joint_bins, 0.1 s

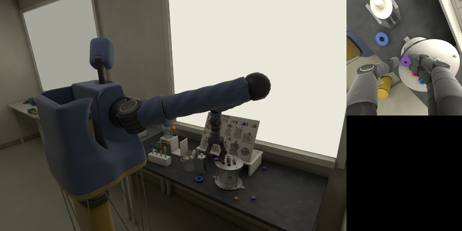R joints 112 49 -130 123 -63 -1 -168, 615 -307 184, 0 0 -100, 84 -55 0, 25, tips 0 -25 176, 15 24 178, -15 23 178. Torso joints 813. Base. Camera -448 -1109 954, 63 71 -33, 73 -68 -6

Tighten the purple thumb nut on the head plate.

128 128 128 128 128 128 128 43 128 128 128 128 128 128 128 128 128 128 128 128 128
